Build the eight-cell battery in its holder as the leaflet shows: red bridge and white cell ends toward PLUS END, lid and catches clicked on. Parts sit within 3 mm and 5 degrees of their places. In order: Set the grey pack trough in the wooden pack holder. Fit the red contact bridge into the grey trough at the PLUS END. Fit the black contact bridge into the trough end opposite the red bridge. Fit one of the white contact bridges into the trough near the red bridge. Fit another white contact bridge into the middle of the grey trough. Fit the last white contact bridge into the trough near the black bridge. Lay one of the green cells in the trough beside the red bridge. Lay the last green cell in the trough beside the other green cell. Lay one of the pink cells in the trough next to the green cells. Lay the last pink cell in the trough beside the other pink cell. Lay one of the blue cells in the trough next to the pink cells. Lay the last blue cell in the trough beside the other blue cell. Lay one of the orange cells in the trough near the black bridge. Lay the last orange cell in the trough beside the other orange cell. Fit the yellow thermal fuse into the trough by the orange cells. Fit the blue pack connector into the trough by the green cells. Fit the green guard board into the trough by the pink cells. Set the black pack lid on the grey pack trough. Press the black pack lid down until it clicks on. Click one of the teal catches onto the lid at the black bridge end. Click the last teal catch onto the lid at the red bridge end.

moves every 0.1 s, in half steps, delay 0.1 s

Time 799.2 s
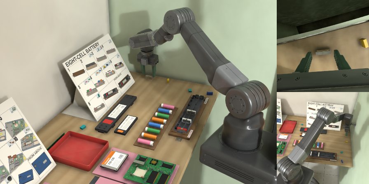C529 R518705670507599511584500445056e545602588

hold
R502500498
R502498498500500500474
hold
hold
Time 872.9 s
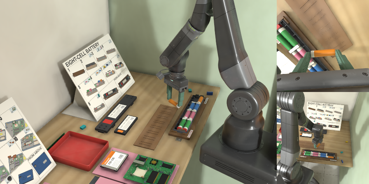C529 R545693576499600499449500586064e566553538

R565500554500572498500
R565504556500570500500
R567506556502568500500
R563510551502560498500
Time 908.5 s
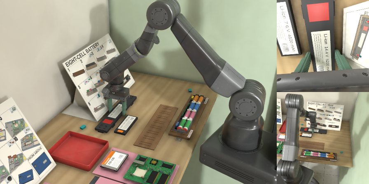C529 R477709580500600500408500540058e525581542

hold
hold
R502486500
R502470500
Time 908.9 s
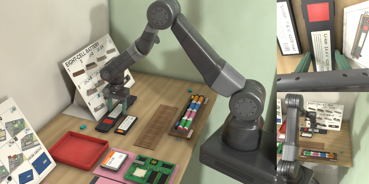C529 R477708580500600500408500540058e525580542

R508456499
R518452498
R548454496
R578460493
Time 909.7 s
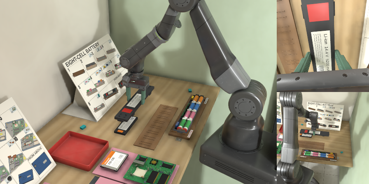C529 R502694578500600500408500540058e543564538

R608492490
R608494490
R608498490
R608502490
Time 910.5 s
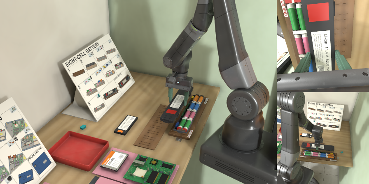C529 R549694574500600500408500540058e566552537

R562522494
R534524497
R514514499
R504504498
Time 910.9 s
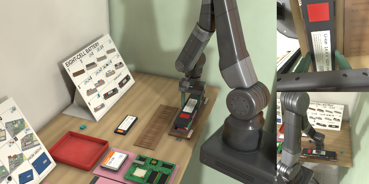C529 R561699573500600500408500540058e569553542

hold
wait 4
R498500498
hold
R500500500
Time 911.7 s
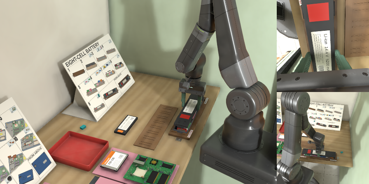C529 R561699573500600500408500540058e568554542

hold
hold
R502500498
R502506498
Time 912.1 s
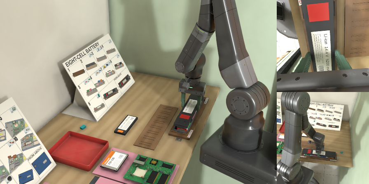C529 R561699573500600500408500540058e568554543

R502510498
R500510500
R500510500
R500510498
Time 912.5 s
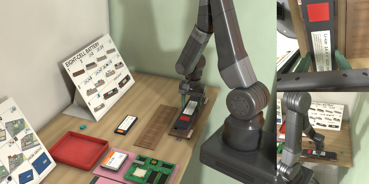C529 R561702573500600500408500540058e566555544

R502506498
R502504500502500500500
hold
hold
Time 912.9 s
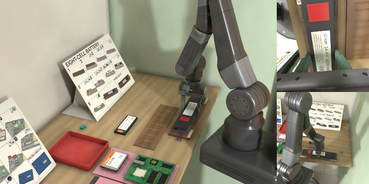C529 R561703573499600499409499540058e565556546

hold
R500500500500500500500
hold
hold
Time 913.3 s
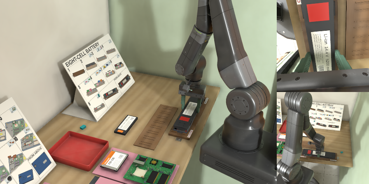C529 R561703573499600499409499541058e565556546

hold
hold
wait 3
R500498500500500500515
R500500500500500500510
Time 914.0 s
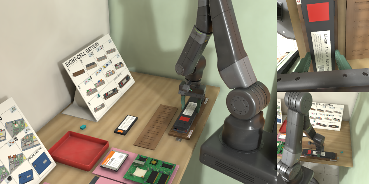C529 R561703573499600499409499540058e565556546

hold
hold
R502498498
hold
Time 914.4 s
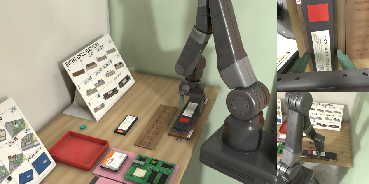C529 R561703573499600499409499540069e565556546

hold
R500498500
R502494498502500498500
R502492498
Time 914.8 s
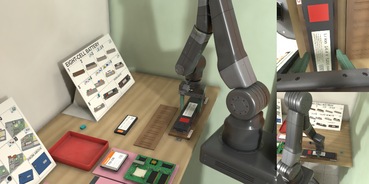C529 R561702573499600500409499540068e565556546

R502490498
R500490500
R500490500
R500492500
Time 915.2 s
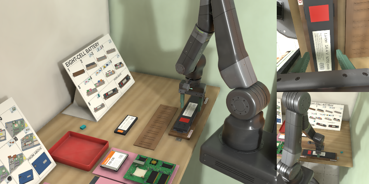C529 R561700573500600500409500540068e567554544

hold
hold
R502500498500500500460
hold
hold
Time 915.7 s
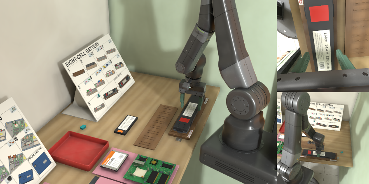C529 R561700573500600500409500540068e568554543

hold
hold
hold
R500500500
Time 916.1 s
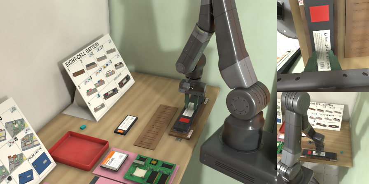C529 R561700573500600500409500540028e568554543

R500504500
R500508500
R500510498
R502512498
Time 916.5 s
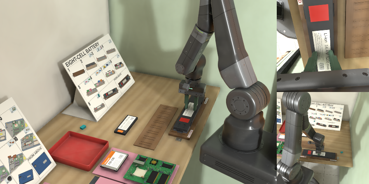C529 R561701573500600500409500540028e567554544

R502512498
R502518498
R502522498
R502524498
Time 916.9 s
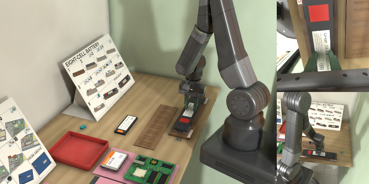C529 R561702573500600500409500540028e566555545

R500500500
hold
hold
hold
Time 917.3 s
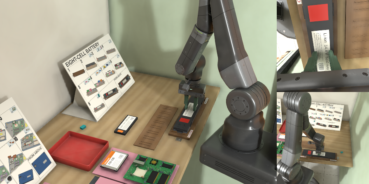C529 R561701573500600500409500540028e566555544

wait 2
R502486498
R504472504500502500500
R506470520500514500500
R507476537500530500500
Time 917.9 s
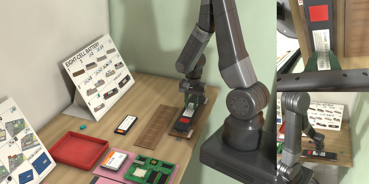C529 R561699573500600500409500541028e569553542

R507482552500552500500
R509486557500570500500
R509490559500580500500
R510492561500584500505
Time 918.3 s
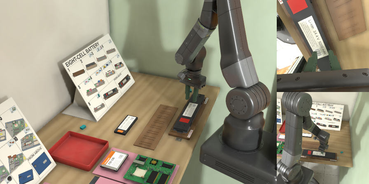C529 R563694584500600500430500572028e573553544

R509496559500586500500
R509498557500588500500
R509498555500588498500
R509500555500586498503
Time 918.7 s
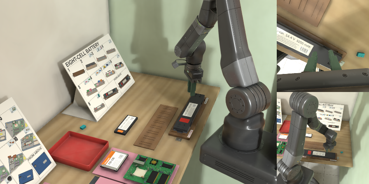C529 R565693597499600500490500599028e574555551

R509500555502586500500
R509502555502588500500
R509504555500588500500
R509506555500586500500
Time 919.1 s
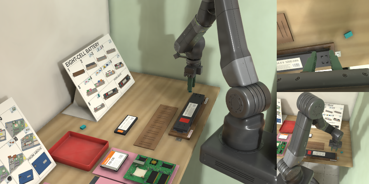C529 R567694610500600500554500584031e575558559

R509508555500586500500
R509510557500584500500
R507516554502576500500
R508520547502566500500
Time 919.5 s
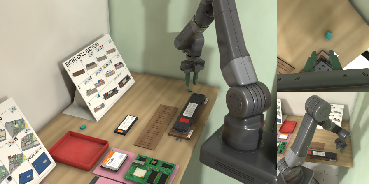C529 R569696623500600499594501533031e575564567

R505522534500544500500
R504520518500522500500
R501512506502508500500
R500502500502502500500
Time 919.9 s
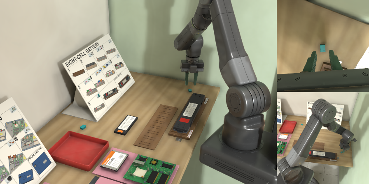C529 R570701631500600499600500498031e575569575

hold
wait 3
R500498496
hold
hold
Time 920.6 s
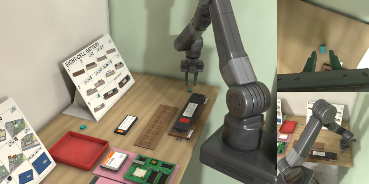C529 R570701632500600500600500497031e575569575

hold
R502508496
R502518496500502500500
R500524498
R500526498
